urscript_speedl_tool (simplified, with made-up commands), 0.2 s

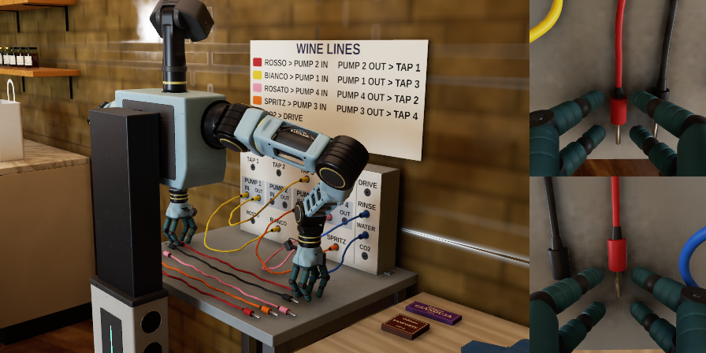R 121 644 1532, 0 100 0, 74 0 67, 23, tips 19 -20 131, 19 19 131, -19 20 131, -19 -20 131. L -282 641 1970, -1 100 0, -74 0 -67, 23, tips 19 19 131, 19 -19 131, -19 -19 131, -19 19 131. Base. Camera 663, 0 21 98, 100 -1 0

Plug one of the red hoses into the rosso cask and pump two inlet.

right: speedl(in_tool([0.081, 0.000, 0.001, 0.00, 0.00, 0.00]), a=5)
right: rq_move(203)
right: set_thumb([0.000, 0.000, 0.000])
right: set_index([0.000, 0.000, 0.000])
right: set_middle([0.000, 0.000, 0.000])
right: set_ring([0.000, 0.000, 0.000])
left: speedl(in_tool([0.050, -0.001, 0.004, 0.00, 0.00, 0.00]), a=5)
left: rq_move(203)
left: set_thumb([0.000, 0.000, 0.000])
left: set_index([0.000, 0.000, 0.000])
left: set_middle([0.000, 0.000, 0.000])
left: set_ring([0.000, 0.000, 0.000])
set_base([0.000, 0.000, 0.00])
